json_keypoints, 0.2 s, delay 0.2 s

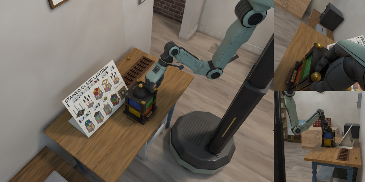R 372 352 221, 1 0 -100, 28 96 1, 14, tips 17 33 149, 25 79 151, 8 54 84, -13 50 75. Base. Camera -16 1113 1285, 34 -51 -79, -82 -57 1
{"arm": {"points": [371.5, 351.5, 341.0, 367.3, 335.5, 220.9, 377.0, 368.4, 221.1], "thumb": [16.5, 33.3, 148.9], "index": [25.4, 79.2, 150.7], "middle": [8.4, 54.2, 84.0], "ring": [-13.4, 50.0, 75.0]}, "base": [0.0, 0.0, 0.000]}

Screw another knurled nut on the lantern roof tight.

{"arm": {"points": [371.7, 351.5, 341.0, 369.6, 342.4, 220.9, 375.2, 361.6, 221.0], "thumb": [6.5, 46.8, 148.0], "index": [35.6, 66.2, 149.2], "middle": [8.3, 54.1, 83.6], "ring": [-13.4, 50.0, 74.7]}, "base": [-0.1, 0.0, 0.000]}
